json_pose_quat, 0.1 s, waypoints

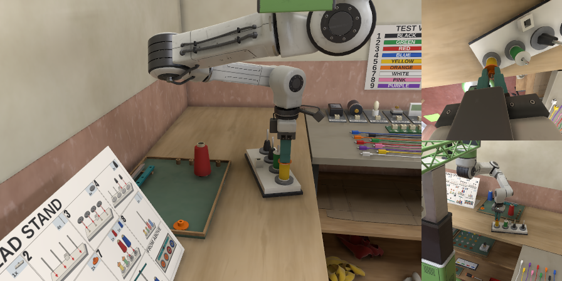R 416 -235 110, 0 0 -100, 2 -100 0, 15. Base. Camera 426 712 548, 20 -90 -38, -98 -20 -4
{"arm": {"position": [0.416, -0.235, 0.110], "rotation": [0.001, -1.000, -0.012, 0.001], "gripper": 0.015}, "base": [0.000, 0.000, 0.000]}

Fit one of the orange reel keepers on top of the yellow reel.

{"arm": {"rotation": [0.001, -1.000, -0.011, -0.004], "gripper": 0.026}}
